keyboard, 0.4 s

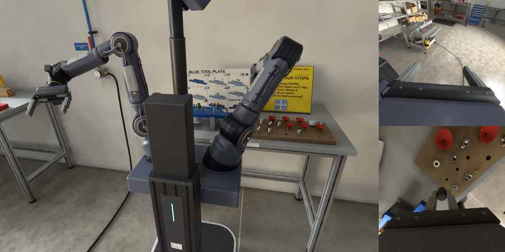R 338 510 1144, 0 100 1, 52 0 -85, 24. L -538 312 770, 10 41 -91, -99 0 -11, 110. Base. Camera 608, -2 46 89, 100 4 0

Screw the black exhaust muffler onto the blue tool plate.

R> a53 r33 w28 q16 x24
